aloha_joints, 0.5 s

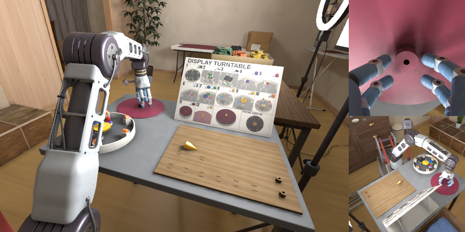R joints -27 31 72 -4 75 -29, 872 276 786, 7 -5 -100, 55 84 0, 44, tips 18 -30 147, 18 30 147, -18 30 147, -18 -30 147. Torso joints 62. Base. Camera 246 -306 1168, 75 47 -48, 55 -83 5
[-0.475, 0.546, 1.254, -0.076, 1.302, -0.500, 0.35, 0.018, -0.030, 0.147, 0.018, 0.030, 0.147, -0.018, 0.030, 0.147, -0.018, -0.030, 0.147, 0.062, 0.000, 0.000, 0.000]

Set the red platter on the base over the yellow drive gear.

[-0.475, 0.545, 1.255, -0.076, 1.300, -0.500, 0.12, 0.018, -0.020, 0.146, 0.018, 0.020, 0.146, -0.018, 0.020, 0.146, -0.018, -0.020, 0.146, 0.062, 0.000, 0.000, 0.000]
